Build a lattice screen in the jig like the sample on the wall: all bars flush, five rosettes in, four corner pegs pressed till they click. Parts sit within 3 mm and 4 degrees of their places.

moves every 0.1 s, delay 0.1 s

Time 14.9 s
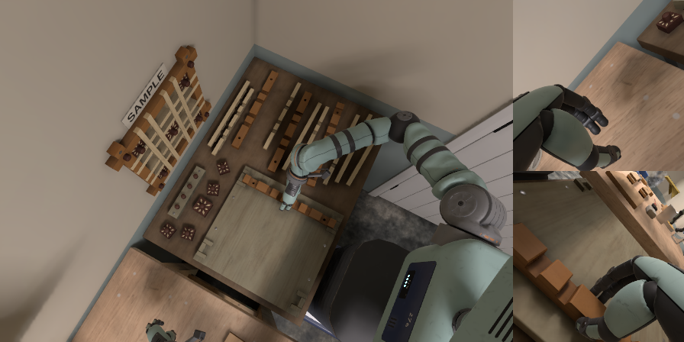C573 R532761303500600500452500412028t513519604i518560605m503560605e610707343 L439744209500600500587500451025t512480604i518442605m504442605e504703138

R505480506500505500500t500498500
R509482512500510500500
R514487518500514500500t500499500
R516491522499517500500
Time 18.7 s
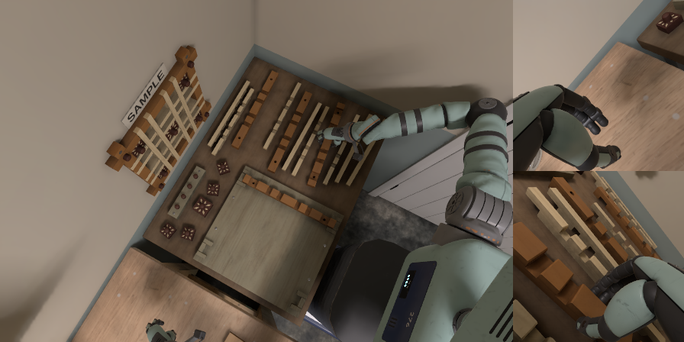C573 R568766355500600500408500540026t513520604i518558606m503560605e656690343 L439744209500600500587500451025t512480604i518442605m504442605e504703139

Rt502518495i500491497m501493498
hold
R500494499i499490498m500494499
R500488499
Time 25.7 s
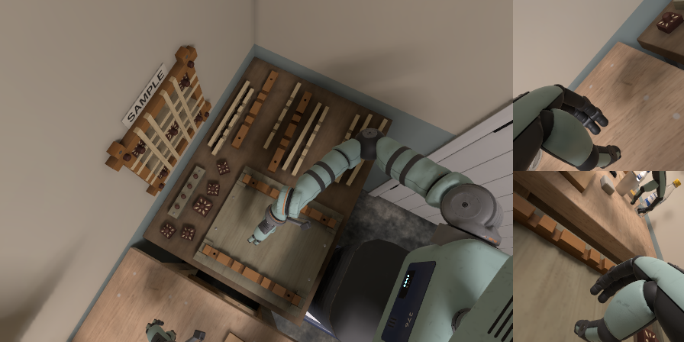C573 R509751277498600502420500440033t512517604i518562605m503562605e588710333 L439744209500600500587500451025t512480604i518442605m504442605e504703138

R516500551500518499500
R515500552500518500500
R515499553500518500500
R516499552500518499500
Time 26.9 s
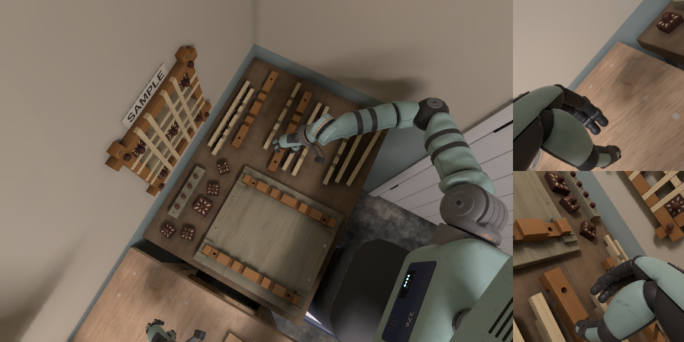C573 R530752346500600500402500519033t512517604i518562605m503562605e626698349 L440744209500600500587500451025t512480604i518442605m504442605e504703138

R513512542501515500500
R511516534500512500500
R507513522500508500500
R503508510501504500500
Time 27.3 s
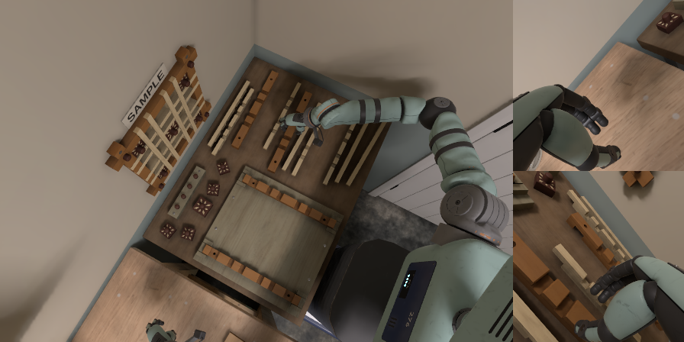C573 R536756363500600500408501540033t512517604i518562605m503562605e629698348 L440744209500600500587500451025t512480604i518442605m504442605e504703138

R501503503
hold
hold
hold
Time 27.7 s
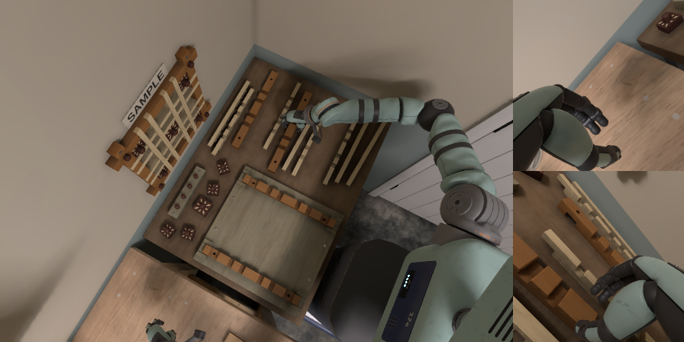C573 R537760368501600500411500545033t512517604i518562605m503562605e629699348 L439744209500600500587500451025t512480604i518442605m504442605e504703138

R501499499
R501499498
hold
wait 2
R500504498
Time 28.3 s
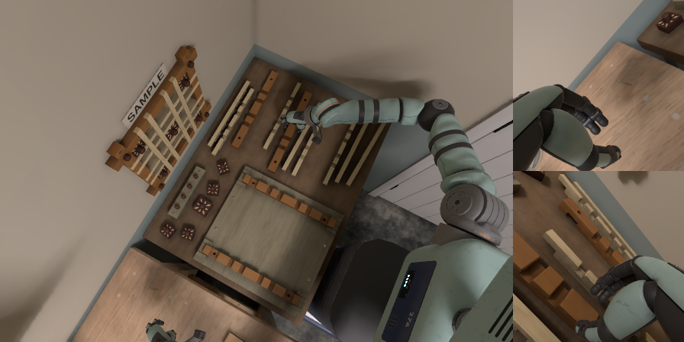C573 R537760368501600500410500545033t512517604i518562605m503562605e629700348 L439744209500600500587500451025t512480604i518442605m504442605e504703138

R500510498
R500512499500500501500
R501510499t500502500i500498500m500498500
R501506499t500504500i500496500m500496500
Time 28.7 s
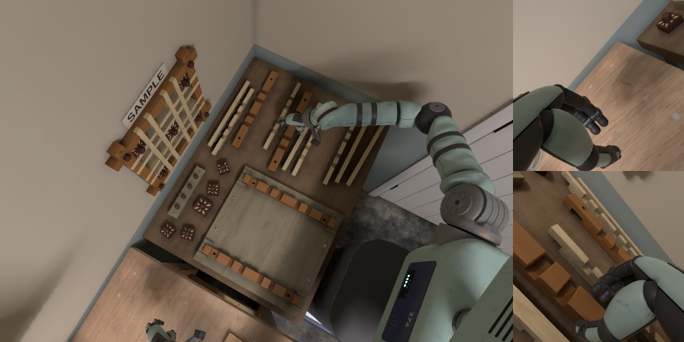C573 R536765367500600500411500545033t512517604i518562605m503562605e629702347 L439744209500600500587500451025t512480604i518442605m504442605e504703138

R501502499
Rt500504500i500496500m500496500
R501499500i500496500m500496500
Rt500501500i500499500m501500500
Rt501508498i500496499m500498499
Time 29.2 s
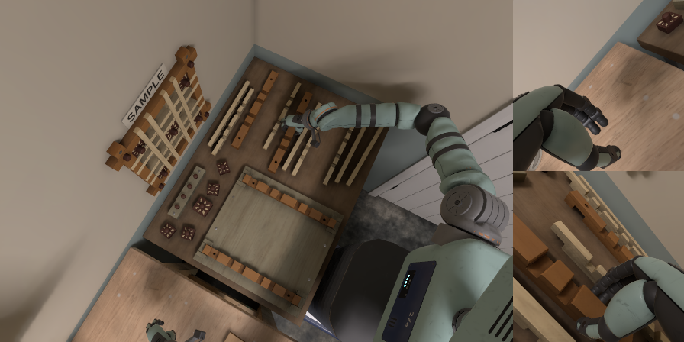C573 R536766367500600500410500545026t512520604i518558605m504558605e628703347 L439744209500600500587500451025t512480604i518442605m504442605e504703138

Rt501515496i499492497m500496498
R501498499t502516495i499490497
R501493499t501516496m500494499
R501486499i500490498
R501477494
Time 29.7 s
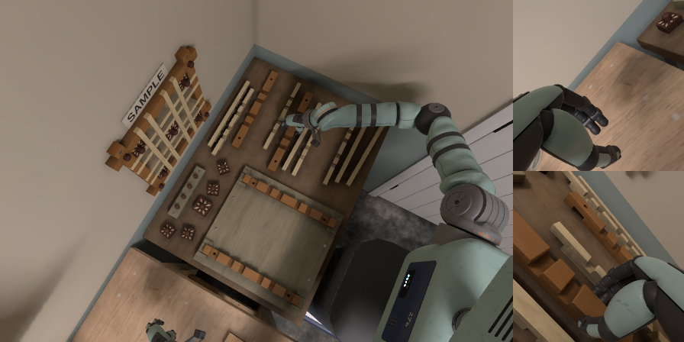C573 R537765367500600500411500545023t513522604i517557605m503558605e629703347 L439744210500600500587500451025t512480604i518442605m504442605e504703138

R502472487500501500500
R503473473
R504478459
R505486451
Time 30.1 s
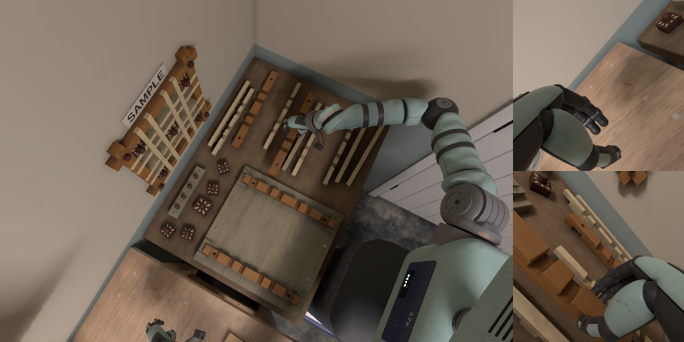C573 R537754358500600500411499545023t513522604i518557605m503558605e631698348 L440744209500600500587500451025t512480604i518442605m504442605e504703138

R505493447
R505497446499501500500
R505499445
R505499445
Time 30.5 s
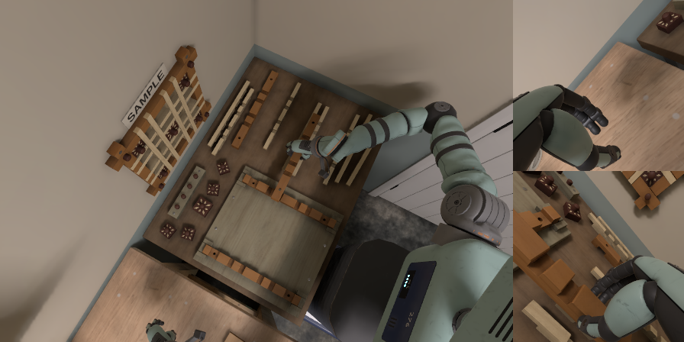C573 R539752336499600500411499546023t513522604i518557605m503558605e632701347 L439744209500600500587500451025t512480604i518442605m504442605e504703138

R505498445500500499500
R505498445
R505499446500501500500
R506499446
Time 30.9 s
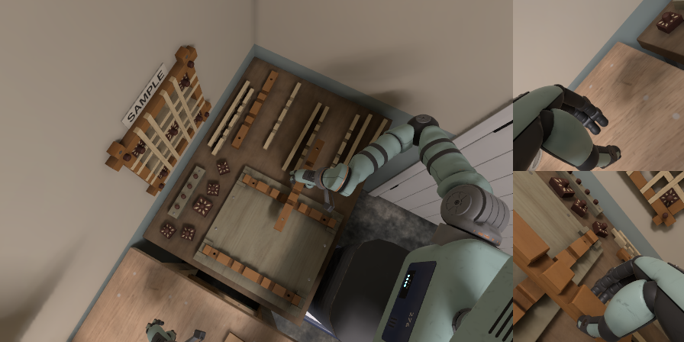C573 R540752311500600500412500547023t513522604i518557605m503558605e625712342 L439744209500600500587500451025t512480604i518442605m504442605e504703138

R506498446
R505498446
R505499446
R506499446500501499500
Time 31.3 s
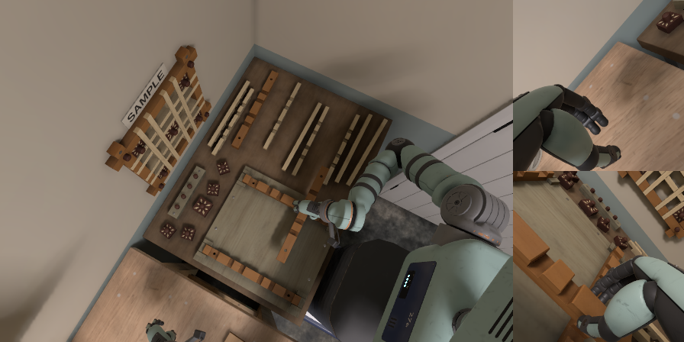C573 R542752287499600500412499548023t513522604i518557605m503558605e614726330 L439744209500600500587500451025t512480604i518442605m504442605e504703138

R506499446e482532447
R505502448e487525449
R505506452500500500500e492519453
R505506466e495511469
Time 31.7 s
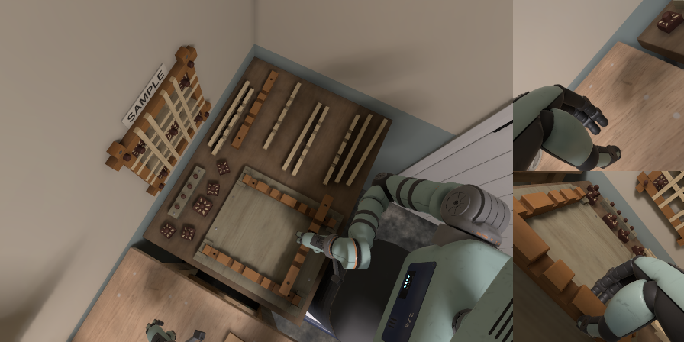C573 R543753266500600500413500549023t513522604i518557605m503558605e606740308 L439744209500600500587500451025t512480604i518442605m504442605e504703138

R504505481
R502502493
hold
hold
